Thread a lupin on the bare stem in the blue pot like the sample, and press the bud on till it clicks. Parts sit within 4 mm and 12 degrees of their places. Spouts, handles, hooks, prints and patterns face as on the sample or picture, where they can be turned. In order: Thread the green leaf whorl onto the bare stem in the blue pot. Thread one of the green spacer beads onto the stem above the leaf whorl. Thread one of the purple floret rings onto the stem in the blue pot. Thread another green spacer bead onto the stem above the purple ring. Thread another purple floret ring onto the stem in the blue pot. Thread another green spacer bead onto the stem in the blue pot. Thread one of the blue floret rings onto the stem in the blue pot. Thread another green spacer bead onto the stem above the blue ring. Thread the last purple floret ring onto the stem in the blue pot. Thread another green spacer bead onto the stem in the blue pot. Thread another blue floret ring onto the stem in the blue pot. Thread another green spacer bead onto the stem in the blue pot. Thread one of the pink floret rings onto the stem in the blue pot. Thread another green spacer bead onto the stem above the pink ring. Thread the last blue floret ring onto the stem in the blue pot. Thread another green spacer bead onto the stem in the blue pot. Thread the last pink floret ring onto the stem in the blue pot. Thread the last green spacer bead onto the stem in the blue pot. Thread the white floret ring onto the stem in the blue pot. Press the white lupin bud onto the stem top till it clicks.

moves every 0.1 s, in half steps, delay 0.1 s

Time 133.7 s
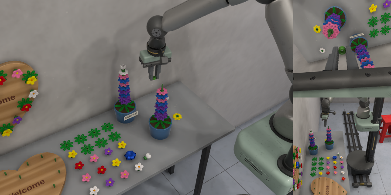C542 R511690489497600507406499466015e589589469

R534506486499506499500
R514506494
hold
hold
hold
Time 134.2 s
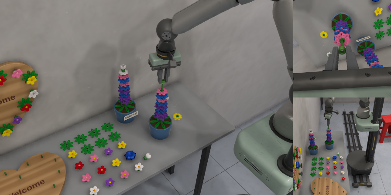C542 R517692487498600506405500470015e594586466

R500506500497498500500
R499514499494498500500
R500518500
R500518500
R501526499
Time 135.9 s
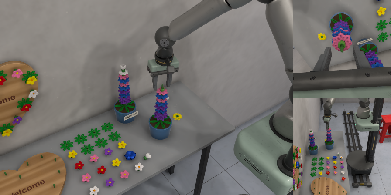C542 R516701490498600504405499470046e589590471

R494532599499512499500
R504550595499514499500
R511566588499516501500
R517574579499516501500e486548557
R518580572500516500500e484552555
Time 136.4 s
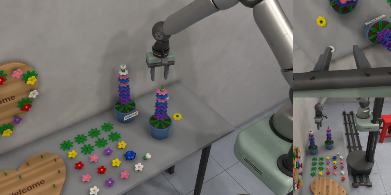C542 R516711516499600502402500481046e584600484

R521584566499516499500
R523588562499516499500
R524590558499516501500
R523592554499516501500
R524592550500514500500
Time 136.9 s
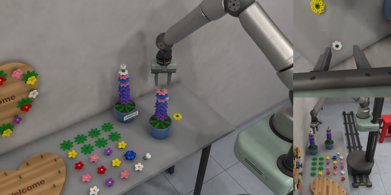C542 R522735534500600501400500497046e579616499

R520588542500512500500
R514576531500508500500
R508556517500504500500
R504536507
R503516503
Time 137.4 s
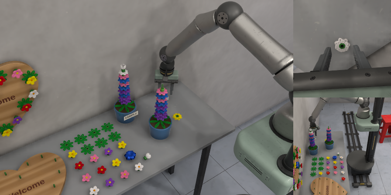C542 R526757544500600500400500506046e576632507

R501504501
hold
hold
R500510500
R499520499
R497522500
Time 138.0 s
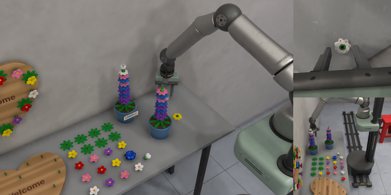C542 R527760544500600500400500506046e575634508

R500518500
R500512500
R500506500500500500489
R500500500
R500498500
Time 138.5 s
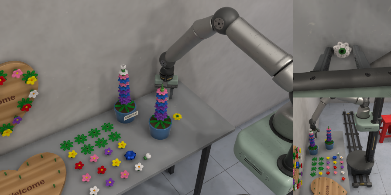C542 R526764544500600500400500506044e574638509

hold
R500498500
R499484499500500500495
R499464496500502500500
R497436486500508500500
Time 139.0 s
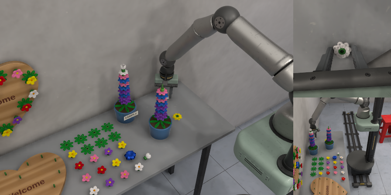C542 R526762544500600500400500506039e574636508

R497414475500514500500
R496402465500518500500e517422463
R494402458500522500500e518424459
R492404452500524500500
R490406448499524499500
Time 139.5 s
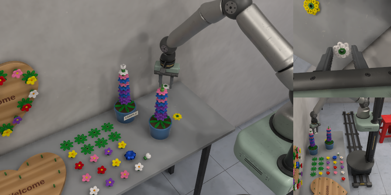C542 R525737536500600501403499523039e578617499

R490410445499526499500
R490412442499526499500
R492412438500526500500
R490414436500526500500
R489420432500526500500
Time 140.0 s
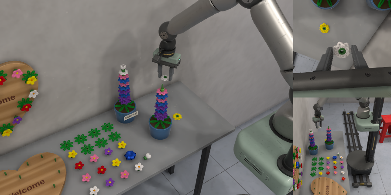C542 R523712519500600500411500546039e583599483

R489426426499526499500
R487432419499524499500
R485440414500520500500
R486460415500516500500
R489480424500514500500
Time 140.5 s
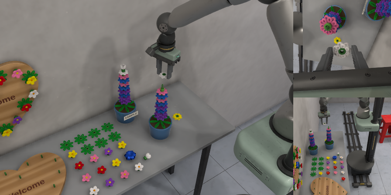C542 R519693497500600501424500565039e589588466

R490494445
R493500467
R497502486
hold
hold
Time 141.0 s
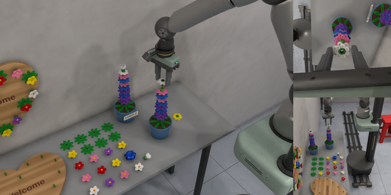C542 R517692486500600500427500568039e590586460

R500502500
hold
R500508500
R500514500
R499520501
R500522500
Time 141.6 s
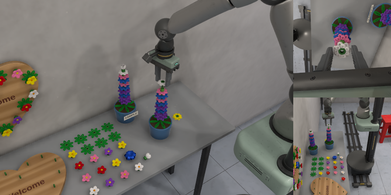C542 R517693486500600500427500568039e590586460

R500524500
R500522500500500500510
R500514500
hold
hold
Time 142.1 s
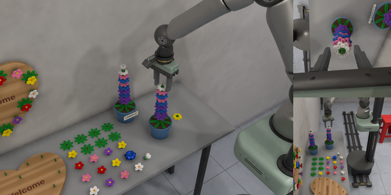C542 R517699486500600500427500568049e587588461

hold
hold
R499486496
R496472490
R489468466500502500500
R483476443500504500500
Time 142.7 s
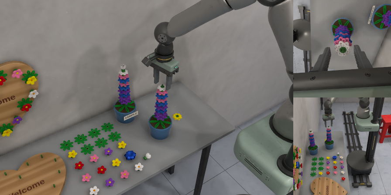C542 R517695484500600500427500568049e588587460

R475500426500506500500
R472526418500508500500
R472550421500508500500
R476564431500508500485
R477576443499508501500e452532491
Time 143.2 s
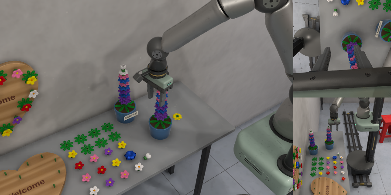C542 R510701464500600501432500573049e584588453

R480584452499508501500
R483590460500508500500
R484594467500508500500
R487596476500508500500
R490596484500508500500
